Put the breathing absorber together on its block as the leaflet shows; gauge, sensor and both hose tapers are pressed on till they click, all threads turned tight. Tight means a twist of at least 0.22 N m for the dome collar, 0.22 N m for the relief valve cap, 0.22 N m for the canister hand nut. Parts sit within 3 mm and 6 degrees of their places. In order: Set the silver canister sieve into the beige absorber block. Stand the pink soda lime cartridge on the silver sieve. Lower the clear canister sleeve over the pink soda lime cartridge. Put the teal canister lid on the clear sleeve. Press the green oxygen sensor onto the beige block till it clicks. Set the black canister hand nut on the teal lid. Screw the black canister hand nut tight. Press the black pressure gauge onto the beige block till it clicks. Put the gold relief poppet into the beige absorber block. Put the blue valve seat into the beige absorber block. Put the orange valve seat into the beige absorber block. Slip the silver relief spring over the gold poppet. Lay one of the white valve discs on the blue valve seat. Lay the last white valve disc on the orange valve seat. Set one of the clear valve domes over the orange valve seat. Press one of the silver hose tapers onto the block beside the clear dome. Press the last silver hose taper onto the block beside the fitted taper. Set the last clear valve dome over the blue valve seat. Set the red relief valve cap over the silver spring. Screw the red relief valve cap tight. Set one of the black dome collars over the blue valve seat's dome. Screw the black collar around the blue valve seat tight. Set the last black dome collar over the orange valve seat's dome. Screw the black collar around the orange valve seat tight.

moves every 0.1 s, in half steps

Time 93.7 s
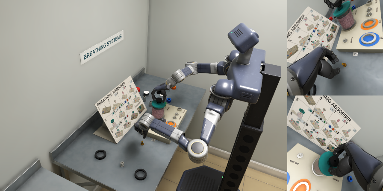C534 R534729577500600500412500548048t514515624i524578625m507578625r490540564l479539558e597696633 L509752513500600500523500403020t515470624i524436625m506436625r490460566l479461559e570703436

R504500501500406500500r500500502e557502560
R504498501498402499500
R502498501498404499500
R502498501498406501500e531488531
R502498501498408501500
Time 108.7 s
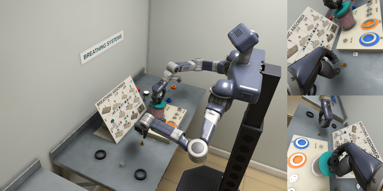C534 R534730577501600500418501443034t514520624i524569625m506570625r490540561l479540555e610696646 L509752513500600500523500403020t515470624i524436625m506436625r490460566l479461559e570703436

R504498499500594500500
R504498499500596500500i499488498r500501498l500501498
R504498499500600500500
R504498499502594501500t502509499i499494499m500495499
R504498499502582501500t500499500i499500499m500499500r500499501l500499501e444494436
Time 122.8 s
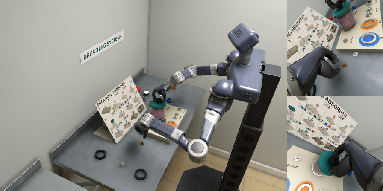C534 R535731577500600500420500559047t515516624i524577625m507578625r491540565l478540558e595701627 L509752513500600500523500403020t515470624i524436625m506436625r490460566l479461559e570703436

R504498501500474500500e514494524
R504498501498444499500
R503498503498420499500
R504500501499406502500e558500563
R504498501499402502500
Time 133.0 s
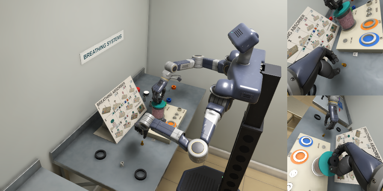C534 R535730577500600500423500436034t515521624i524569625m506570625r490540561l479540555e610689648 L509752513500600500523500403020t515470624i524436625m506436625r490460566l479461559e570703436

R504498501m500485495l500500498
Rr500501497l500500498
Rt504529491i498486496l500501498
Rt504532490i498484496m499483494r500501498
Rt503525493i498487497m499486495r500501498l500501499
Rt503524494i498488497l500501499
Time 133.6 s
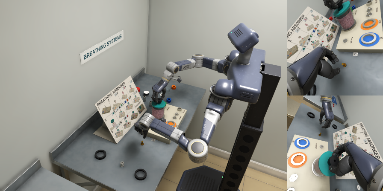C534 R535730577500600500419500441034t515521624i524569625m506570625r490541557l479541552e611689648 L509752513500600500523500403020t515470624i524436625m506436625r490460566l479461559e570703436

Rt504527492i498486496m500485495r499501499
R506498502t504531490i498484495m500484494r499501499
Rt504534489i498483495m500482493
hold
Rr500501500
R504498499502514501500
R506498500502544501500
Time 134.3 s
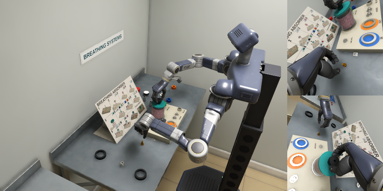C534 R535730577500600500417500445033t515522624i524569625m506570625r490543556l478541551e610689648 L509752513500600500523500403020t515470624i524436625m506436625r490460566l479461559e570703436

R506498502500566500500e486488492
R504498501500576500500
R504498501500564500500
R506498502500534500500
Rt507533489
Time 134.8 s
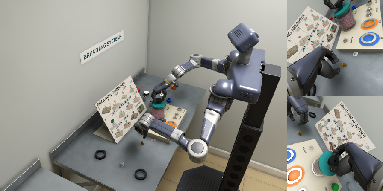C534 R535730577500600500400500494033t514522624i524569625m506571626r490543556l478541551e606687645 L509752513500600500523500403020t515470624i524436625m506436625r490460566l479461559e570703436

hold
hold
R506498500500530500500e479490484
R506498500500560500500
R504498499500570500500
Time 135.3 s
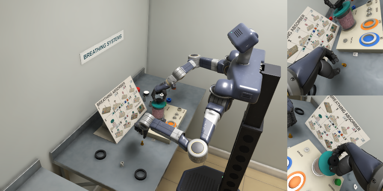C534 R534730577500600499402500521033t515522624i525570625m506571625r490543556l478541551e602686642 L509752513500600500523500403020t515470624i524436625m506436625r490460566l479461559e570703436

R506498500501566498500
R506498500502544501500e469496467
hold
hold
Rt509533489i497482495
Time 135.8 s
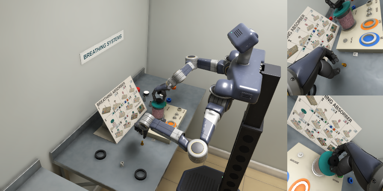C534 R534730577499600500411499545033t513522624i525570625m507571626r490543556l478541551e596686635 L509752513500600500523500403020t515470624i524436625m506436625r490460566l479461559e570703436

R506498502501506498500
R506498502501528498500
R506498502500546500500
R506498500500534500500
R506498502500514500500
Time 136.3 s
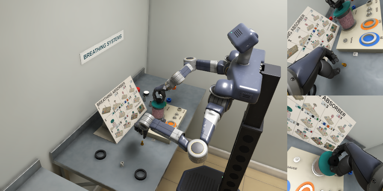C534 R534730577500600500422499563033t513522624i525569625m507571626r490543556l478541551e592687630 L508752513500600500523500403020t515470624i524436625m506436625r490460566l479461559e570703436

R506498502t511533488i496482494m499480492
hold
R504498501500500500500
hold
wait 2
R504498501500500500500t512533488
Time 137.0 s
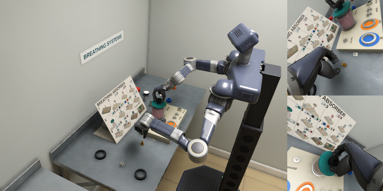C534 R534730577499600500422499563033t514522624i525569625m507571626r490543556l478541551e592687630 L509752513500600500523500403020t515470624i524436625m506436625r490460566l479461559e570703436

hold
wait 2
Rt511532489m498482493
Rt505516496i498492498m499491497
Rt500499500i500501500m501500500
Rt500498500i500502500m501502500
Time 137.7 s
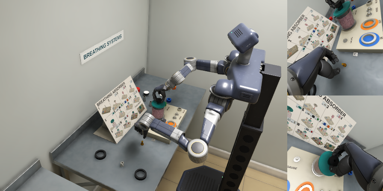C534 R534730577499600500421499562035t514521624i525570625m507572626r490543556l478541551e592687630 L509752513500600500523500403020t515470624i524436625m506436625r490460566l479461559e570703436

Rt501497500i500503500m500503500
Rt501497500i500503500m500503500
Rt501494500i500507500m500507500r500499502l500499501
Rt500496500i499506500m499504500r500497504l500499503
Ri499503500r500498507l501497504
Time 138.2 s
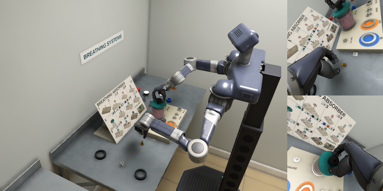C534 R535730577499600500422499562047t515515624i525577625m508578626r490542557l478541552e592687630 L509752513500600500523500403020t515470624i524436625m506436625r490460566l479461559e570703436

Rl501499505
Rt500501500r500500504
Rl500500502
Rr500500502l500500502
Rr500500502
Rl500500502
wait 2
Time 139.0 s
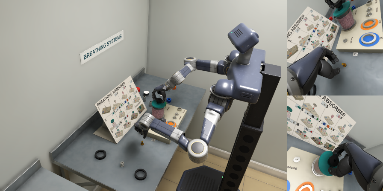C534 R535730577499600500422499563048t515515624i524578625m506579626r490541566l478539559e592687630 L509752513500600500523500403020t515470624i524436625m506436625r490460566l479461559e570703436

R504482501500504500500
R505466505l501500500
R496462530
R490474562500496500500t500496500i500504500m500503499
R484502587498494499500i500505500m500504499e544498555
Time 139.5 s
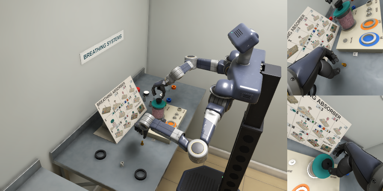C534 R533724584500600500422499563049t515515624i524579625m506579626r490541566l479539559e594685634 L509752513500600500523500403020t515470624i524436625m506436625r490460566l479461559e570703436

R481530598498492499500t500496500e553510557
R480544602500492500500e557518552
R480546600500492500500e555522543
R481548598500492500500e553522536
R483548597501492502500e548522529
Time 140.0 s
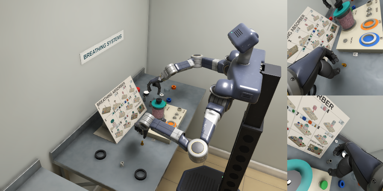C534 R528733608501600499418501558057t515511624i524583625m506583625r490541566l479539559e609689647 L509752513500600500523500403020t515470624i524436625m506436625r490460566l479461559e570703436

R483548599501492502500e543520524
R481548598499492502500e537518518
R481550598499494502500e530518512
R481548598499494502500
R481548598500492500500
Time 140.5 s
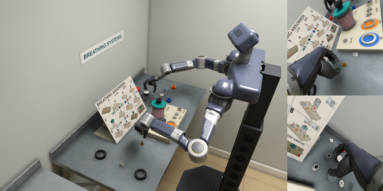C534 R522747635500600500414500552057t515511624i524583625m506583625r490541566l479539559e619694652 L509752513500600500523500403020t515470624i524436625m506436625r490460566l479461559e570703436

R481548596500492500500
R480550592501494502500
R483550580501494502500e488512489
R489542557499494502500
R494532531
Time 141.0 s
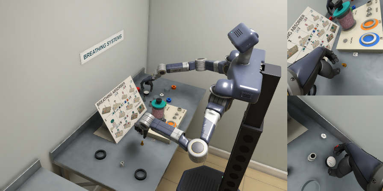C534 R517761659501600500411501546057t515511624i524583625m506583625r490541566l479539559e618698650 L509752513500600500523500403020t515470624i524436625m506436625r490460566l479461559e570703436

R499516512
R501504502502500501500
R502498499
hold
hold
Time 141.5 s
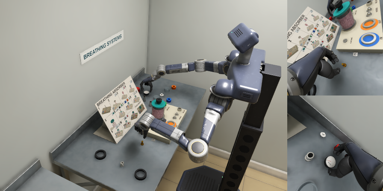C534 R516765662500600500411500545057t515511624i524583625m506583625r490541566l479539559e618699649 L509752513500600500523500403020t515470624i524436625m506436625r490460566l479461559e570703436

hold
R501498498
R499498498
hold
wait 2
R504510501
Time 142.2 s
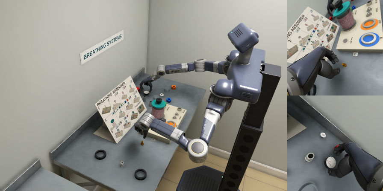C534 R515765661500600500411500545057t515511624i524583625m506583625r490541566l479539559e617699649 L509752513500600500523500403020t515470624i524436625m506436625r490460566l479461559e570703436

R504522499t500505500i500496500m500496500
R504528499t500506500i500495500m500495500
R504526499i500495500
R504514499t500504500i500495500m500495500
R502504499t500504500i500495500m500496500
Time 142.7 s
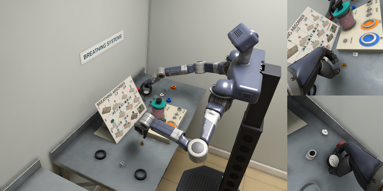C534 R516771662500600500411500545046t515517624i524577626m506578625r490541566l479539559e617702647 L509752513500600500523500403020t515470624i524436625m506436625r490460566l479461559e570703436

Ri500495500m500496500
Ri499498500m500499500
Rt501512498i499495499m500495499r500500498l500500498
Rt502521496i499491498m500492498r500500497
Rt502523495i499489498m499490497l501500497
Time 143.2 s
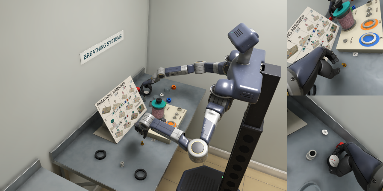C534 R516771661500600500411500545042t515518624i524575625m507575625r490541564l479539558e617702647 L509752513500600500523500403020t515470624i524436625m506436625r490460566l479461559e570703436

Rt502524495i499487498m499488497r500500497
R502496501r500500497l501501498
R502482501l500500498
R502462499500498500500m500489497r500500497l500500498
R502436499500496500500e508470517
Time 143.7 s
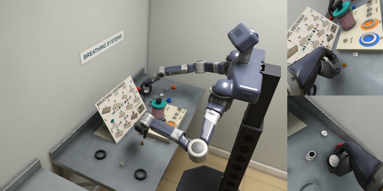C534 R516767661500600500410500544041t515519624i524574626m506575625r490540560l479539554e617701648 L509752513500600500523500403020t515470624i524436625m506436625r490460566l479461559e570703436

R502414499499496502500r500501497l500501498e505458522
R501400490500494500500
R500396477500494500500
R494408451500492500500r500501498l500501498
R489426429498492499500e482464499
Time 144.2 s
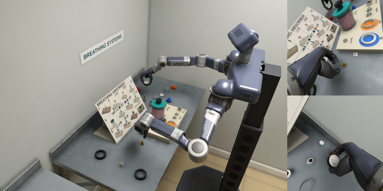C534 R515742656500600500408500539041t515519624i524574626m506575625r490541557l478541552e619690653 L509752513500600500523500403020t515470624i524436625m506436625r490460566l479461559e570703436

R486446410498494499500e471472491
R485466399500494500500r499501499l500501500e467478485
R486480395500492500500
R488486394500492500500
R493488393500494500500
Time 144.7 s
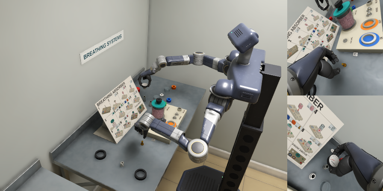C534 R511733629500600500406500533040t515519624i524574626m506575625r489543556l478542551e610685649 L509752513500600500523500403020t515470624i524436625m506436625r490460566l479461559e570703436

R497490392500494500500e458488471
R501488391500492500500
R508488390498492499500
R511488393498494499500
R513490394500494500500e461492461
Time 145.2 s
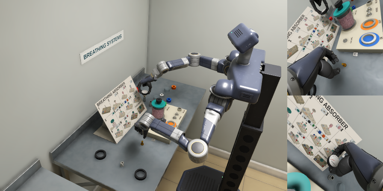C534 R510731602500600500404500528040t515519624i524574626m506575625r489543556l478542551e600683641 L509752513500600500523500403020t515470624i524436625m506436625r490460566l479461559e570703436

R517490393500492500500e461490459
R523490394500492500500e463492457
R525490395500494500500e464496454
R525492395500494500500e462494447
R525504397500492500500e465502443
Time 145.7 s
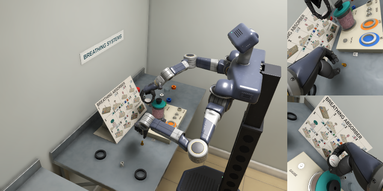C534 R516729570500600500402500521040t515519624i524574626m506575625r489543556l478542551e590681628 L509752513500600500523500403020t515470624i524436625m506436625r490460566l479461559e570703436

R526520401500492500500e469510442
R522548417498494499500e478524449
R518572437498494499500e486536457
R511582464500494500500e497542472
R508580486499494502500e504540486
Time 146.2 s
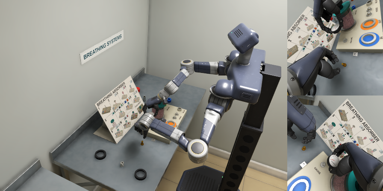C534 R520743550501600500401501515040t515519624i524574626m506575625r489543556l478542551e585688616 L509752513500600500523500403020t515470624i524436625m506436625r490460566l479461559e570703436

R505562497e505530495
R504540501500498500500
R502518501500498500500
R502504501
hold
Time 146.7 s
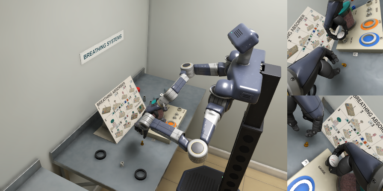C534 R521753549500600500401500513040t515519624i524574626m506575625r489543556l478542551e586693615 L509752513500600500523500403020t515470624i524436625m506436625r490460566l479461559e570703436

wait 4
R503498503
hold
hold
hold
R502502501t501524494m500489497
